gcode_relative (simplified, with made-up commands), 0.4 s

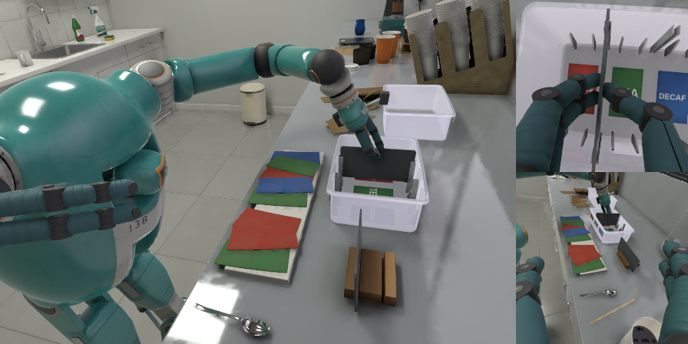R 308 -273 293, 41 87 -29, 91 -34 25, 126, tips 0 -75 146, 12 74 147, -12 74 147. L 605 257 88, 49 8 -87, 4 -100 -7, 0, tips 0 7 144, 12 -7 146, -12 -7 146. Base. Camera 575 -499 482, -28 81 -51, 96 29 -8

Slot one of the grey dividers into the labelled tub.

T2 G91 G1 X0.1 Y0.1 Z-13.4
T2 M100 (thumb) 0.0 16.1 10.6
T2 M100 (index) 0.0 -12.0 6.1
T2 M100 (middle) 0.0 -11.2 6.2
